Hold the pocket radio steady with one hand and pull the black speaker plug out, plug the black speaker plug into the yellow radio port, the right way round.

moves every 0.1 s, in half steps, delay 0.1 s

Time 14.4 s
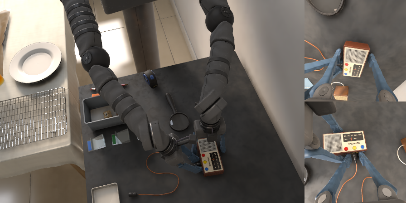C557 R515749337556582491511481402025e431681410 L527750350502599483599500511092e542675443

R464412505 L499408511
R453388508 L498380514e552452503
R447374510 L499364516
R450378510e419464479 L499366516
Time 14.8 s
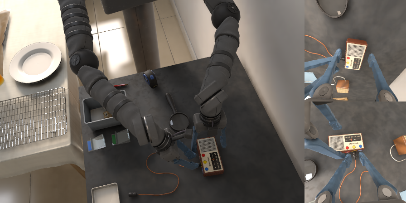C557 R510735337556582490511481402025e415677406 L526735352502598482599500511092e550669444

R463412508 L498404514
L500446507
R492482503
hold
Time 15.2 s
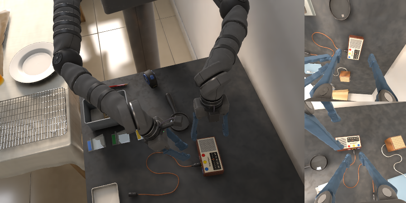C557 R504721339556582490511481402025e409674404 L526720354502598482599500511092e553663444

hold
hold
hold
hold
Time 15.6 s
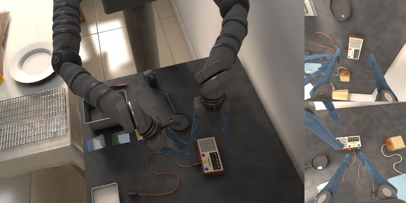C557 R504721339556582490511481402025e409674404 L526720354502599483599500511092e553663443

hold
hold
hold
hold
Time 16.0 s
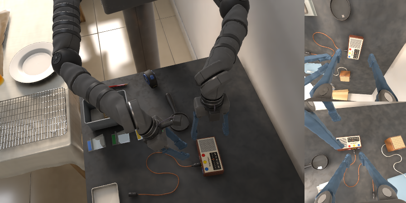C557 R504721339556582491511481402025e409674404 L526720354502599483599500511092e552663443

hold
hold
hold
hold
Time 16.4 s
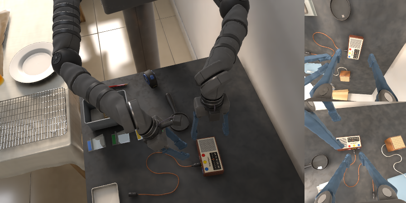C557 R504721339556582491511481402025e409674404 L526720354502599483599500511092e552663443

done
